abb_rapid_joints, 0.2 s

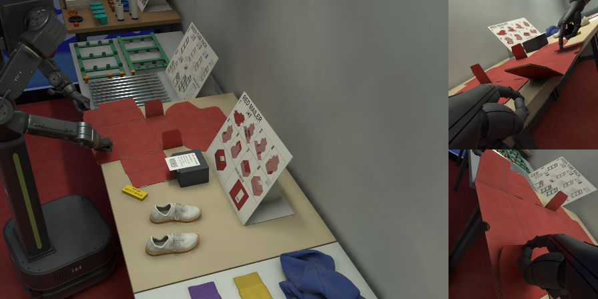R joints -55 12 18 116 63 -41 -66, 166 -283 18, 2 1 -100, 87 50 3, 0, tips 28 66 79, 24 94 101, 5 34 54, -8 32 49, -19 31 46. L joints 7 46 -77 99 51 1 -8, 224 51 -10, -9 -43 -90, -61 73 -29, 0, tips 28 -66 80, 24 -92 102, 4 -34 54, -8 -32 49, -18 -31 46. Torso joints 872. Base. Camera -369 -1810 1241, 47 64 -60, 82 -57 4
T_ROB_R: MoveAbsJ [-55.4,12.2,17.9,116.0,62.9,-40.8,-65.9], vmax, fine, tool0;
T_ROB_R: g_MoveTo 0.0;
T_ROB_R: Set_thumb [28.0,65.9,78.9];
T_ROB_R: Set_index [24.2,93.8,101.4];
T_ROB_R: Set_middle [4.7,33.5,53.8];
T_ROB_R: Set_ring [-8.2,31.7,49.1];
T_ROB_R: Set_little [-18.7,31.4,46.1];
T_ROB_L: MoveAbsJ [6.5,46.2,-77.1,99.0,50.7,1.1,-8.4], vmax, fine, tool0;
T_ROB_L: g_MoveTo 0.0;
T_ROB_L: Set_thumb [27.6,-66.0,79.7];
T_ROB_L: Set_index [24.1,-92.1,101.8];
T_ROB_L: Set_middle [4.1,-33.7,53.7];
T_ROB_L: Set_ring [-8.5,-31.6,49.5];
T_ROB_L: Set_little [-18.4,-31.3,46.0];
Set_torso [872.4];
Set_base [0.0,0.0,0.0];

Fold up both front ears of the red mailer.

T_ROB_R: MoveAbsJ [-55.1,12.1,17.8,115.7,61.3,-41.4,-65.0], vmax, fine, tool0;
T_ROB_R: Set_thumb [28.0,65.8,78.9];
T_ROB_R: Set_index [23.3,84.0,104.4];
T_ROB_R: Set_middle [4.8,33.4,53.7];
T_ROB_R: Set_ring [-8.2,31.7,49.0];
T_ROB_R: Set_little [-18.5,31.4,46.8];
T_ROB_L: MoveAbsJ [-0.4,44.4,-68.0,101.9,47.7,-5.1,-10.4], vmax, fine, tool0;
T_ROB_L: Set_thumb [28.0,-65.3,80.5];
T_ROB_L: Set_index [24.4,-92.5,101.8];
T_ROB_L: Set_middle [4.2,-33.7,53.6];
T_ROB_L: Set_ring [-8.6,-31.8,49.6];
T_ROB_L: Set_little [-17.7,-31.4,46.8];
Set_base [-0.2,-0.1,0.0];
